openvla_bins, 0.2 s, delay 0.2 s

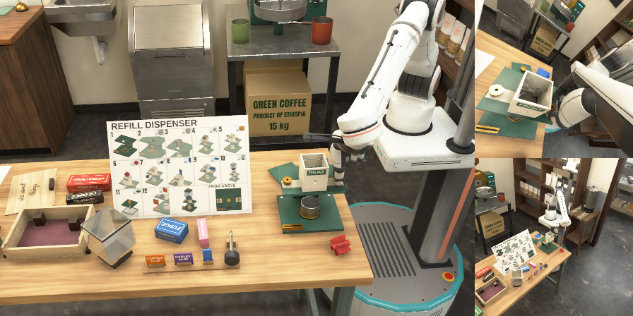R 285 50 1222, 2 79 61, 20 -60 77, 7, tips 18 46 176, 24 86 178, 9 64 89, -14 61 79, -31 60 72. Base. Camera 940, -3 -80 -61

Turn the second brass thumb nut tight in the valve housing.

128 128 128 128 128 128 21 128 127 128 128 130 128 128 128 128 128 128 128 128 128 128 128 128 128
